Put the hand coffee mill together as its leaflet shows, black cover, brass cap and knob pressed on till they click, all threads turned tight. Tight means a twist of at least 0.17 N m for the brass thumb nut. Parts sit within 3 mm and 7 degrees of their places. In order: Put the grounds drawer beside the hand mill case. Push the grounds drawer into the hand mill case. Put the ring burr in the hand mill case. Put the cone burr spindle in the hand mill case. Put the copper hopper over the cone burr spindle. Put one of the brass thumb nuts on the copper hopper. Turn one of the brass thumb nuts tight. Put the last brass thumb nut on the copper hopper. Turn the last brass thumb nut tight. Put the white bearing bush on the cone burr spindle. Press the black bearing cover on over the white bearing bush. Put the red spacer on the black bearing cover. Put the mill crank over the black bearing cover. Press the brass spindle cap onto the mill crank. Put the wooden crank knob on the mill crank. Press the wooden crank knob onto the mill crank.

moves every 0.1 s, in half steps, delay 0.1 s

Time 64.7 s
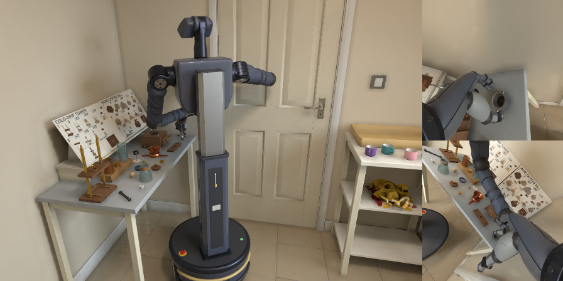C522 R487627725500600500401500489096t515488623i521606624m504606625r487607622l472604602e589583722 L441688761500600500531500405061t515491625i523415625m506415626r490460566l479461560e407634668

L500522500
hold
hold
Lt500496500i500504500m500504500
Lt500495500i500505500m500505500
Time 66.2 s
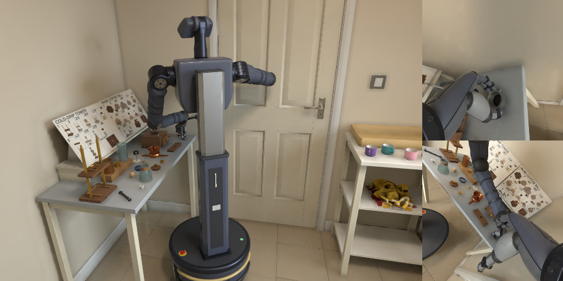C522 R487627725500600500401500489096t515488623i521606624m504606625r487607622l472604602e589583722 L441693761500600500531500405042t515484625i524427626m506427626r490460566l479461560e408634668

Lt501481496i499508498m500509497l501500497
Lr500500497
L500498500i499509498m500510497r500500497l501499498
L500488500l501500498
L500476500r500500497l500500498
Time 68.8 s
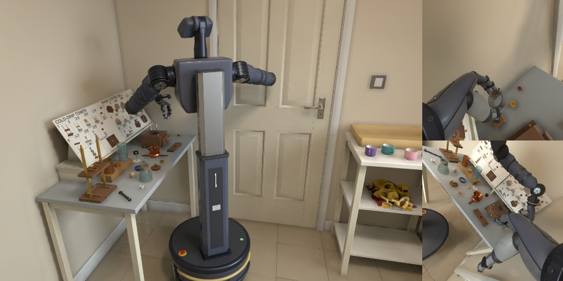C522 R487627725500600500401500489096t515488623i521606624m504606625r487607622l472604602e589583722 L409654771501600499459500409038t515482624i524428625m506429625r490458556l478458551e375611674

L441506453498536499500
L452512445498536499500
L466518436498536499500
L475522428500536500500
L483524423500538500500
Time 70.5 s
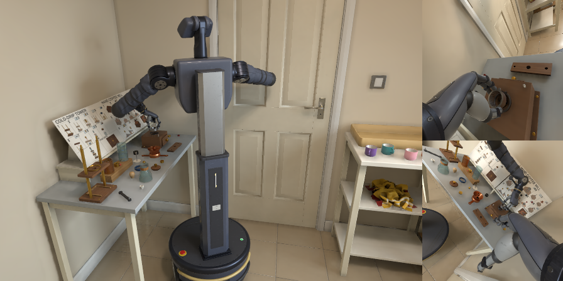C522 R487627725500600500401500489096t515488623i521606624m504606625r487607622l472604602e589583722 L391666739501600497413499451038t515481624i524428625m506429625r490457555l478458551e363609653

L500508500502502501500
L500510500
L500510500
L500508500
L500508500
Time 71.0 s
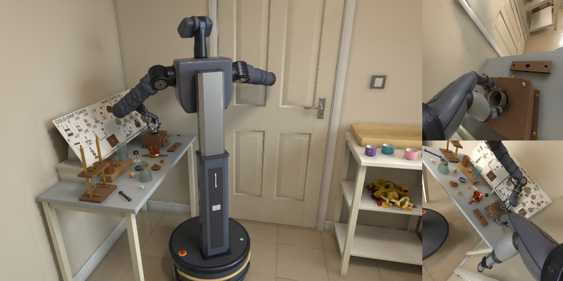C522 R487627725500600500401500489096t515488623i521606624m504606625r487607622l472604602e589583722 L391669739500600498412499452038t515481624i524428625m506429625r490457555l478458551e363610654

L500510500
L500510500
L500510500
L500510500
L500510500
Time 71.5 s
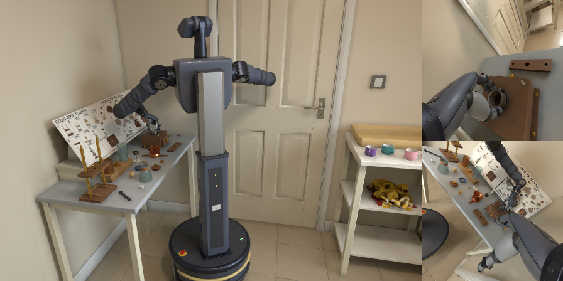C522 R487627725500600500401500489096t515488623i521606624m504606625r487607622l472604602e589583722 L391671739500600498412499452038t515481624i524428625m506429625r490457555l478458551e364611654

L500506500
L501504498
hold
hold
L500500500
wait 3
L500500500
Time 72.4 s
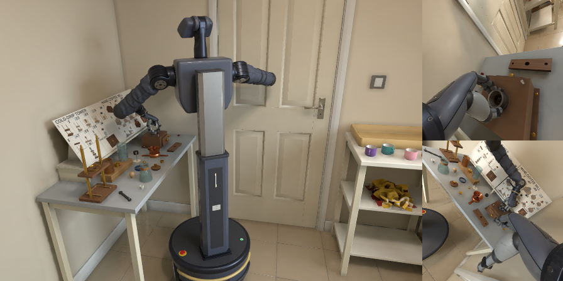C522 R487627725500600500401500489096t515488623i521606624m504606625r487607622l472604602e589583722 L391672739500600498412499453038t515482624i524428625m506430625r490457555l478458551e365612654

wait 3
Lt502483497
Lt501492499i499504499m500503499
Lt500501500i500499500m500499500
Lt500502500i500498500m500498500
Lt500502500i500497500m500497500
Lt500503500i500496500m500496500
Lt500503500i500497500
Lt500501500m500496500r500502502l500501502
Lt500499500i500499500m500497500r500501503
L500488500502500501500r500502507l501502505
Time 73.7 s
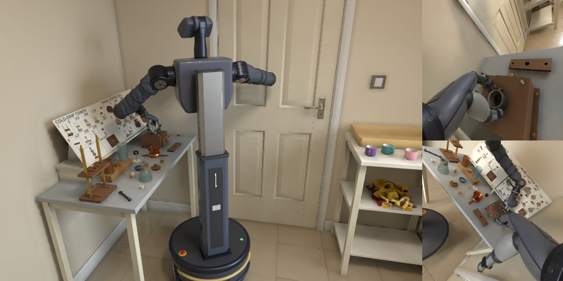C522 R487627725500600500401500489096t515488623i521606624m504606625r487607622l472604602e589583722 L391672739500600498412499452048t515486624i524423625m507423625r490458557l478458552e365612654

L501470498504500502500l501503504
L501468498l501502505
Lr500500502l500501504
Lr500500502
L500500500r500500502
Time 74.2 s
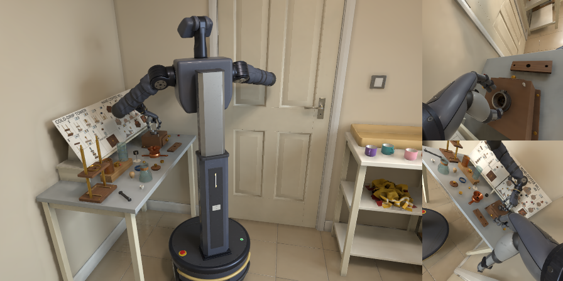C522 R487626725500600500401500489096t515488623i521606624m504606625r487607622l472604602e589583722 L391667739499600499412499452048t515485624i524422625m507422625r490460563l479461559e363610653

Lr500500502
Lt499501500i499497501m500501499
Lt500507501i498490502m499513493
Lt500517501i495481501m498529477
Lt500523499i494478498m499531459
Lt500519498i494483497m502519463
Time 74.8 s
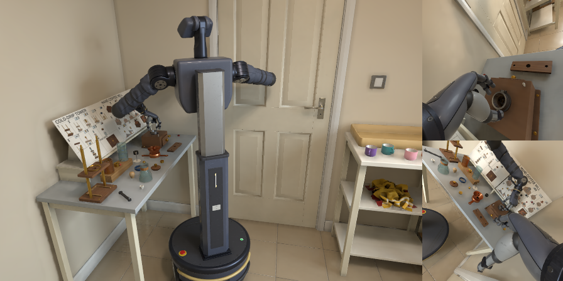C522 R487626725500600500401500489096t515488623i521606624m504606625r487607622l472604602e589583722 L391667739500600499412499452054t515493626i522411627m504437616r490460566l478461559e363610653

Lm502505476
Li498497499m500501490
Lm500500495
Lt500499500i499501500
L500480504502494501500t500487501i500509502
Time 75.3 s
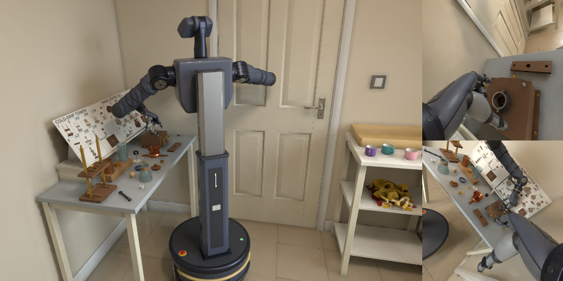C522 R487627725500600500401500489096t515488623i521606624m504606625r487607622l472604602e589583722 L391667739500600499412499452071t515512623i516394624m506456576r490460566l478461559e363610653

L500450509502482501500t500484501i500511501
L498444533501472498500t500486501i500515501
L495460563501466498500t500487500i500513500
L495478590500464500500t500486500i500513500
L494490604500464500500t500487500i500512500
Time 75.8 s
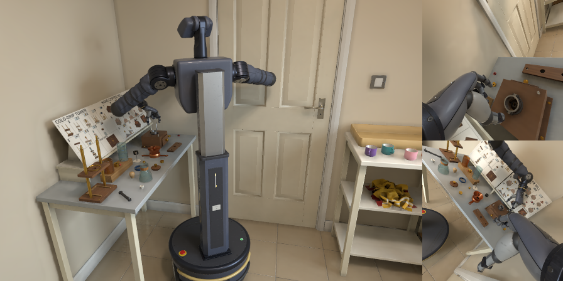C522 R487626725500600500401500489096t515488623i521606624m504606625r487607622l472604602e589583722 L391657746500600500423500437045t515493625i515412625m506456575r490460566l478461559e362608655

L494498608500464500500t500489500i500512500
L493502605502466501500t500491500i500512500
L496512588502472501500t500499500i500504500
L497526564502478501500t500497499i500505499m500500499
L498526538502486501500t500498500i500504500
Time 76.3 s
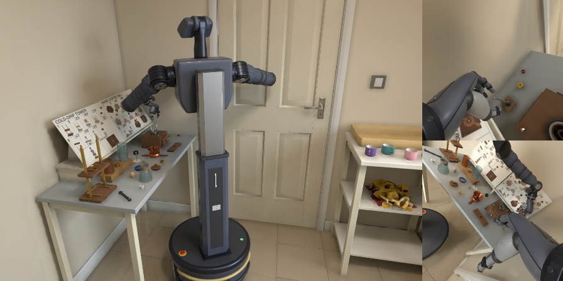C522 R487627725500600500401500489096t515488623i521606624m504606625r487607622l472604602e589583722 L389657773501600499446500416020t515477625i516429625m506456575r490460566l478461559e373607676

L499512515t500496500
Lt500499500i500501500
Lt500491498i500508498m500500499r500500499l501499499
Lt499500500i499500500m500500501r500500501l501500500
L500502500t500495499i500505499m500501500r500500499
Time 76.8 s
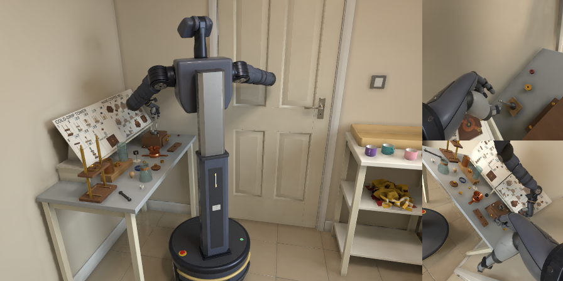C522 R487626725500600500401500489096t515488623i521606624m504606625r487607622l472604602e589583722 L389660778501600500451500413013t515473624i516434625m506456573r490460565l479461559e377607680

Lt501491498i501510498m500500497r500500497l500500498
Lt500502501i500498501m500500501r500500501l500500501
Lr500500502l500500501
Lm500500502
hold
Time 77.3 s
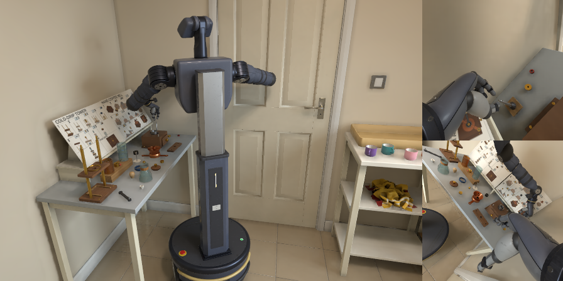C522 R487627725500600500401500489096t515488623i521606624m504606625r487607622l472604602e589583722 L389661778500600500451500413007t515469624i516438625m506457573r490460565l479461559e377607680

Lt500501500
hold
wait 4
L497516501
L497534501
L499544502
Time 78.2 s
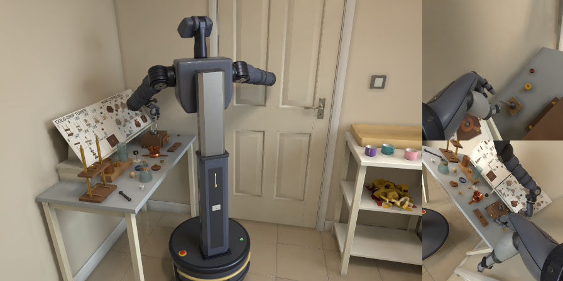C522 R487626725500600500401500489096t515488623i521606624m504606625r487607622l472604602e589583722 L388662779500600500451500413014t515474624i515433626m506457574r490460566l479461560e377607680

L499544502
L500540500
L500534500
L500520500
hold
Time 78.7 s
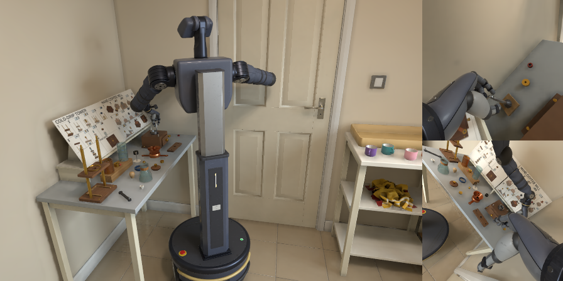C522 R487627725500600500401500489096t515488623i521606624m504606625r487607622l472604602e589583722 L388673779501600500451500413014t515474624i515433626m506457574r490460566l479461560e382610682

hold
Lt500495500i500505500
Lt500494500i500506500
Li500507500
Lt500495500i500507500
Lt500495500i501507500
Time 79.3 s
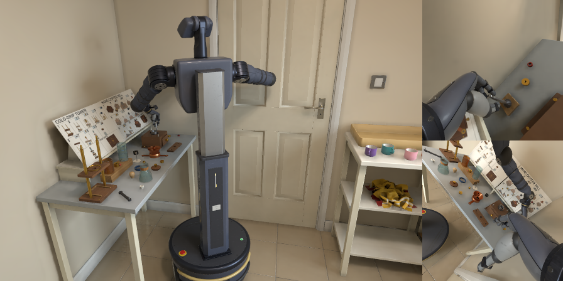C522 R487627725500600500401500489096t515488623i521606624m504606625r487607622l472604602e589583722 L388674779500600500451500413006t515469625i516439626m506457574r490460566l479461560e382610682

Lt500495500i501507500
Lt500495500i501507499
Lt500497499i501505498r500500499
Lt501492497i502509496m500500498r500500498l500500498
Lt501489496i502511496m500500497r500500497
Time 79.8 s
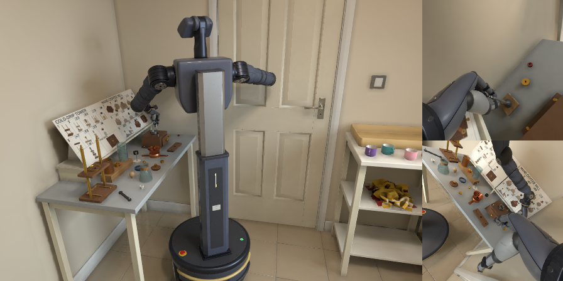C522 R487627725500600500401500489096t515488623i521606624m504606625r487607622l472604602e589583722 L388674779500600500451500413000t515465625i516445626m506457574r490460566l479461560e382610682

Lm500500497r500500497l501500497
Li501511496m500500497r500500497
L501496498m500500497r500500497l501499497
L501484498m500500497r500500497
L500468500
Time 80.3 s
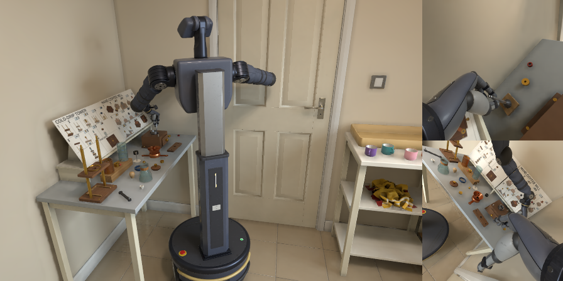C522 R487627725500600500401500489096t515488623i521606624m504606625r487607622l472604602e589583722 L388674779500600500451500413000t515464624i516446626m506456569r490460562l479461556e382610682

L500460500m500500497r500500497l500500498
L500460500
L500474500e486488497
Lm500500497r499499498l500499498
hold
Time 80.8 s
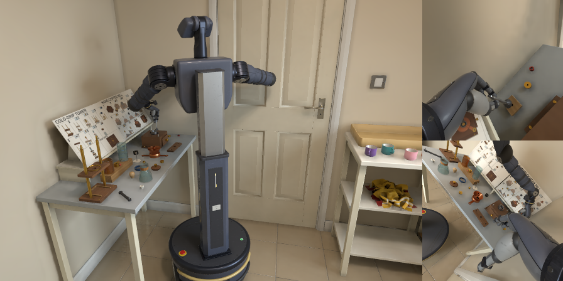C522 R487627725500600500401500489096t515488623i521606624m504606625r487607622l472604602e589583722 L388665779500600500451500413000t515464624i516446626m506456566r491460558l479460553e378608681

hold
L500462491m500499499r500498499l500499499
L501424480
L502402471
L503400461
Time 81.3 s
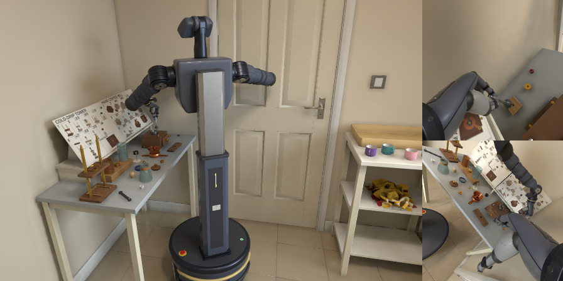C522 R487627725500600500401500489096t515488623i521606624m504606625r487607622l472604602e589583722 L388660778500600500451501413000t515464624i516446626m506456563r490458556l478459551e374606678

L503402447
L506414435
L507446415
L507478399
L507512395e458494405
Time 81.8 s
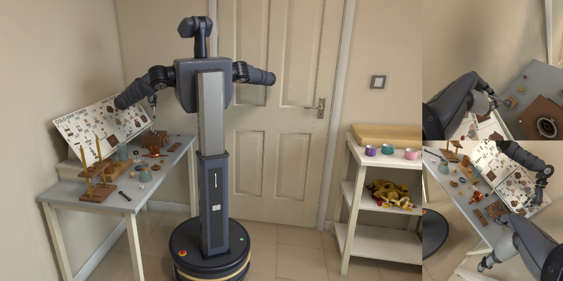C522 R487627725500600500401500489096t515488623i521606624m504606625r487607622l472604602e589583722 L390635761500600501451501413000t515464624i516446626m506455563r490457556l478458551e362602664

L506536401t502489497
L506554426
L504558454
L501538480
hold
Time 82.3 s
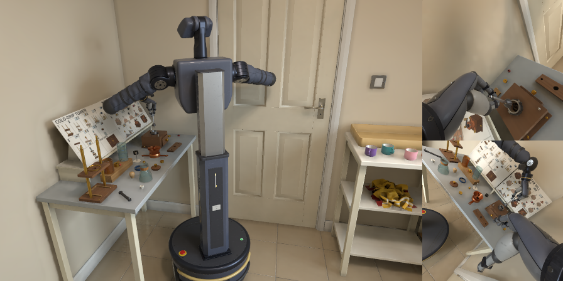C522 R487626725500600500401500489096t515488623i521606624m504606625r487607622l472604602e589583722 L391644739500600501451501413000t515464625i516446626m506455563r490457556l478458551e355602643

L500500500
hold
hold
hold
hold
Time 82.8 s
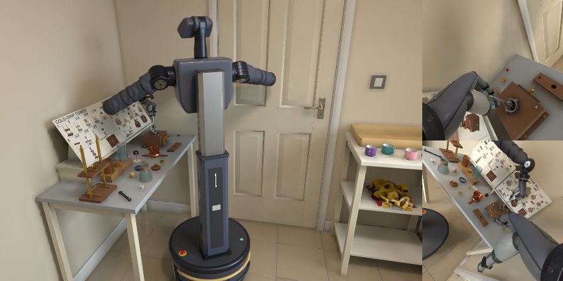C522 R487627725500600500401500489096t515488623i521606624m504606625r487607622l472604602e589583722 L391646738500600500451500413000t516464625i516446626m506455563r490457556l478458551e355602642

L500502500
L500506500
L498510499498500499500
L498510499
L500510500
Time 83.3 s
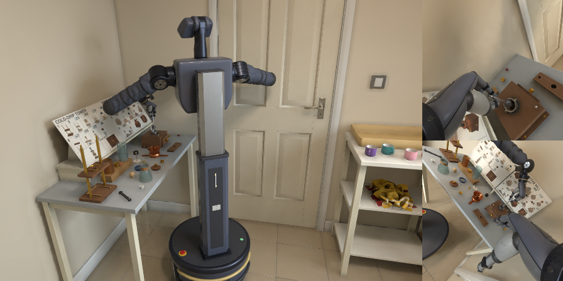C522 R487627725500600500401500489096t515488623i521606624m504606625r487607622l472604602e589583722 L391647738501600500451500413000t516464625i516446626m506455563r490457556l478458551e355602642

L500510500498500499500
L500510500
L500510500
L500510500
L500508500
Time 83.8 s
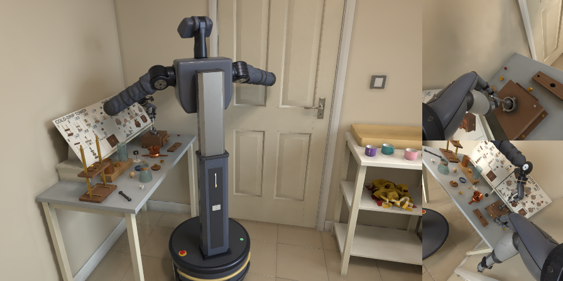C522 R487627725500600500401500489096t515488623i521606624m504606625r487607622l472604602e589583722 L391650738501600499451499413000t516464625i516446626m506455563r490457556l478458551e356603642

L500508500
L500510500
L501510498
L501510498
L500510500
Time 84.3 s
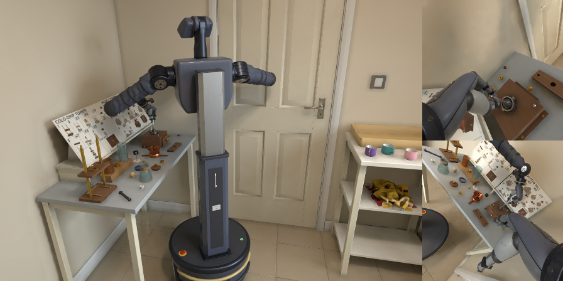C522 R487627725500600500401500489096t515488623i521606624m504606625r487607622l472604602e589583722 L391653738501600499451499413000t516464625i516446626m506455563r490457556l478458551e357604642

L500510500
L500510500
L500510500
L500508500
L501508498
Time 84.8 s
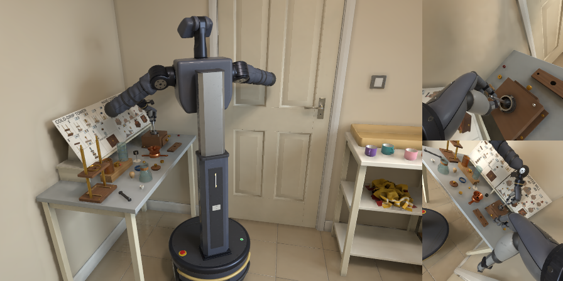C522 R487627725500600500401500489096t515488623i521606624m504606625r487607622l472604602e589583722 L391656738501600499451499413000t516464625i516446626m506455563r490457556l478458551e357605642

L501506498
hold
L500502500498498499500
hold
L500502500500500500500
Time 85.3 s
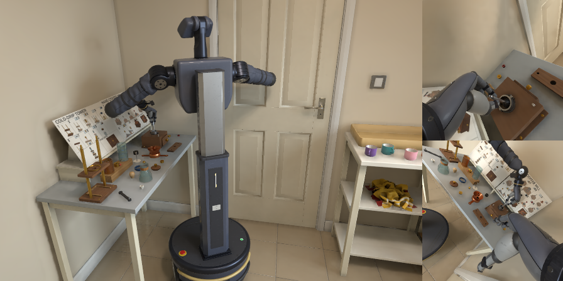C522 R487626725500600500401500489096t515488623i521606624m504606625r487607622l472604602e589583722 L391657738502600498452499412000t516464625i516446626m506455563r490457556l478458551e357606642

Lt500494498i501505498
Lt500499500i500499500
Lt500502500i500499500
Lt500503500i499498500
L500502500t500504500i499497500
hold
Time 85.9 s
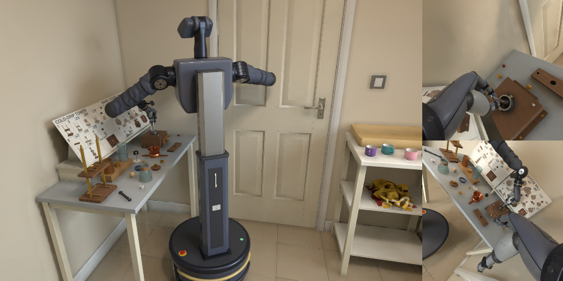C522 R487627725500600500401500489096t515488623i521606624m504606625r487607622l472604602e589583722 L391657738502600498452499412002t515467625i516443626m506455563r490457556l478458551e358606642

Lt500501500i499496500m500500501r500500501l500500501
Lt500499500i500497500m500502504r500500503l500501504
Lm500501507r500501503l500501503
Lm500500504r500502507l501502505
L500490500m500500502l500501503
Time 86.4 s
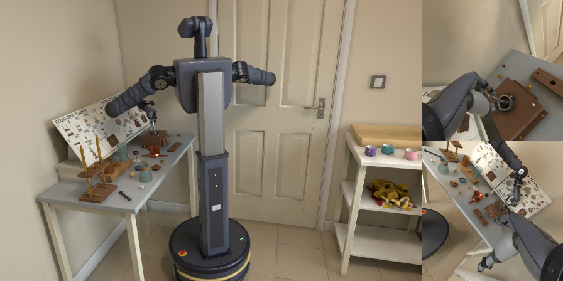C522 R487627725500600500401500489096t515488623i521606624m504606625r487607622l472604602e589583722 L391658738502600498452499412005t515468625i516439626m506457568r490458559l478459554e358606642

L500470500502500501500m500500502r500500504l500500503
L500454500r500500502l500500502
L501448498503500504500m500500502r500500502
L501458498m500500502
L500480500m500500502l501500501
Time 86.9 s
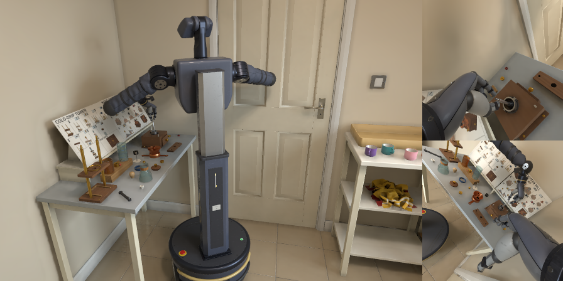C522 R487627725500600500401500489096t515488623i521606624m504606625r487607622l472604602e589583722 L391648738500600500452500412005t515468625i516439626m507457571r490459565l478460558e356603642

Lm500500502
L500500500m500500502
hold
Lt500501500i500498500m500500502
Lt499510502i500487502m499499512l500501501
Lt499526502i500472502m498488533
Lt500537499i503466499m497463546
